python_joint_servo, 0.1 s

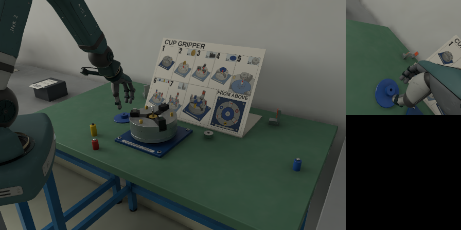R joints -50 22 126 -5 -1, 365 389 68, 0 -1 -100, 63 77 0, 43, tips 15 18 124, 23 76 125, 6 76 125. Torso joints 626. Base. Camera 303 -649 505, 21 88 -43, 97 -25 -3
arm.servo_j([-0.876, 0.392, 2.200, -0.094, -0.009])
arm.gripper.move(0.043)
arm.move_thumb(0.015, 0.018, 0.124)
arm.move_index(0.023, 0.076, 0.125)
arm.move_middle(0.006, 0.076, 0.125)
torso.move(0.626)
base.move(0.000, 0.000, 0.000)

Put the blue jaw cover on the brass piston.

arm.servo_j([-0.885, 0.398, 2.200, -0.105, -0.003])
